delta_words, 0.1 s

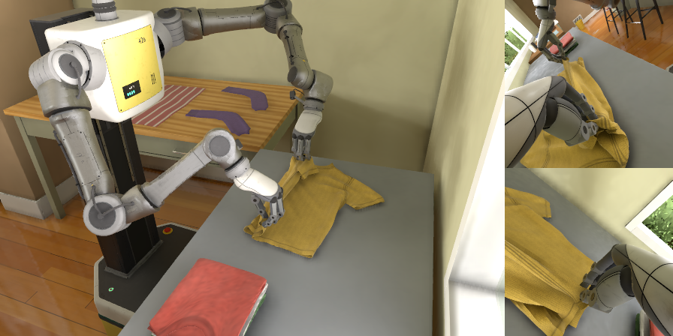R 4 633 781, 0 100 0, 93 0 -38, 0, tips 18 45 133, 25 60 136, 7 59 135, -11 53 131. L 125 636 1096, 0 100 0, 43 0 90, 0, tips 18 -45 133, 25 -60 135, 7 -60 135, -11 -55 132. Base. Camera 700, -3 53 85, 100 5 0

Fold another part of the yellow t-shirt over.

R left 7 up 27 away 3 tipaway 0t501511496i498491497m500497499r500501500 L left 9 up 25 away 5 tipaway 0t500491497i499508497m500504498r500500500 B500500500
